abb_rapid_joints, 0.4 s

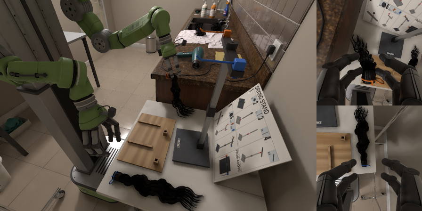R joints -1 -65 56 107 141 91 -117, 331 -246 220, 35 -20 -92, -2 -98 21, 54, tips 18 -35 147, 18 35 147, -18 35 147, -18 -36 147. L joints 3 -33 56 95 147 119 -115, 468 192 289, 38 -9 -92, 25 -95 20, 41, tips 19 29 147, 18 -29 147, -18 -21 146, -18 21 146. Torso joints 825. Base. Camera 574 -477 650, -21 73 -65, 96 28 0
T_ROB_R: MoveAbsJ [-0.5,-65.1,55.5,106.8,140.8,91.5,-117.0], vmax, fine, tool0;
T_ROB_R: g_MoveTo 54.0;
T_ROB_R: Set_thumb [18.4,-34.8,146.5];
T_ROB_R: Set_index [18.4,35.2,146.7];
T_ROB_R: Set_middle [-18.4,34.6,146.7];
T_ROB_R: Set_ring [-18.4,-35.6,146.6];
T_ROB_L: MoveAbsJ [3.5,-32.7,55.5,95.4,146.6,118.5,-114.6], vmax, fine, tool0;
T_ROB_L: g_MoveTo 41.4;
T_ROB_L: Set_thumb [18.7,28.6,146.6];
T_ROB_L: Set_index [18.4,-28.8,146.6];
T_ROB_L: Set_middle [-18.4,-20.9,145.5];
T_ROB_L: Set_ring [-18.4,21.0,145.6];
Set_torso [824.7];
Set_base [0.0,0.0,0.0];

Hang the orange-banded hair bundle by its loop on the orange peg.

T_ROB_R: Set_thumb [18.5,-34.7,146.6];
T_ROB_R: Set_index [18.4,35.5,146.5];
T_ROB_R: Set_middle [-18.4,34.3,146.8];
T_ROB_R: Set_ring [-18.4,-35.3,146.5];
T_ROB_L: MoveAbsJ [5.0,-29.2,67.7,92.5,141.8,137.2,-114.6], vmax, fine, tool0;
T_ROB_L: g_MoveTo 41.7;
T_ROB_L: Set_index [18.4,-29.3,147.0];
T_ROB_L: Set_middle [-18.4,-3.0,139.3];
T_ROB_L: Set_ring [-18.4,3.1,139.3];
